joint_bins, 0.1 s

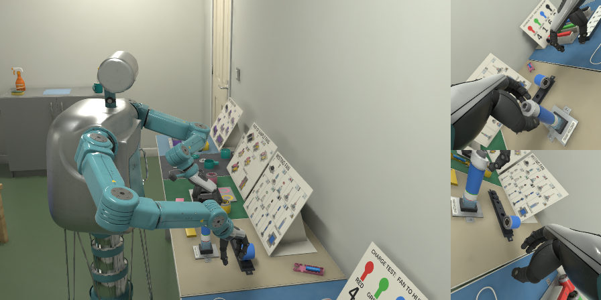R joints 73 68 -87 100 89 -38 -17, 481 -301 133, 0 0 -100, 71 70 0, 44, tips 15 17 124, 23 76 125, 6 76 125. L joints 77 4 -91 111 36 -99 95, 388 -69 186, 0 0 -100, -99 12 0, 40, tips 15 -19 124, 24 -74 125, 6 -75 125. Torso joints 362. Base. Camera 440 -1494 920, 1 94 -34, 100 0 2

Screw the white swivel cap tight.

128 128 128 128 128 128 128 118 128 128 128 128 128 128 128 128 128 128 129 128 129 128 129 127 73 128 124 128 128 133 128 128 132 128 128 128 128 128
